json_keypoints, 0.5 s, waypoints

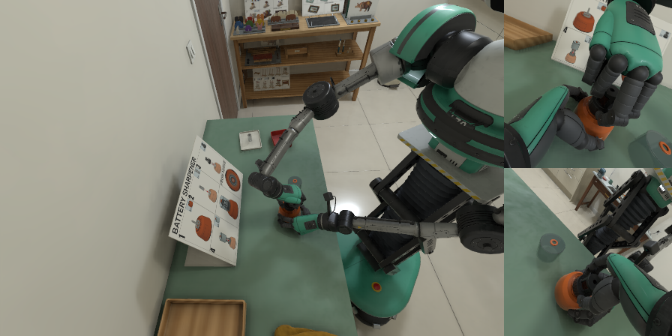R 427 -181 77, -1 1 -100, -98 19 1, 38, tips 15 19 124, 24 72 125, 6 72 125, -10 43 56, -22 42 51. L 428 -173 22, 8 -82 -57, -100 -10 1, 79, tips 15 2 124, 24 -91 125, 6 -93 126, -10 -43 56, -22 -41 51. Base. Camera 666 231 860, -17 -63 -76, -92 37 -10
{"right": {"points": [427.5, -182.7, 197.3, 455.0, -186.7, 77.0, 398.3, -175.6, 77.5], "thumb": [14.8, 19.3, 124.3], "index": [23.8, 72.3, 125.2], "middle": [6.1, 71.8, 125.3], "ring": [-10.1, 43.1, 55.9], "little": [-22.0, 41.9, 50.7]}, "left": {"points": [419.1, -75.2, 90.6, 378.8, -178.2, 22.6, 477.6, -168.6, 22.0], "thumb": [15.5, 2.0, 124.5], "index": [24.5, -91.2, 125.5], "middle": [6.4, -93.3, 125.7], "ring": [-9.9, -42.8, 56.0], "little": [-21.8, -41.3, 50.9]}, "base": [0.0, 0.0, 0.000]}

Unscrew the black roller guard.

{"right": {"points": [427.9, -181.7, 198.6, 461.2, -187.5, 78.4, 393.6, -175.1, 78.7], "thumb": [14.6, 13.6, 124.4], "index": [24.0, 79.0, 125.3], "middle": [6.1, 78.9, 125.5], "ring": [-10.2, 42.2, 57.8], "little": [-21.8, 40.9, 52.6]}, "left": {"points": [419.0, -75.4, 90.5, 386.0, -177.7, 22.3, 470.3, -169.6, 21.9], "thumb": [17.3, -43.2, 119.5], "index": [22.3, -67.6, 124.3], "middle": [6.1, -71.9, 123.4], "ring": [-10.0, -43.1, 55.9], "little": [-21.1, -40.5, 51.6]}, "base": [0.0, -0.1, 0.000]}
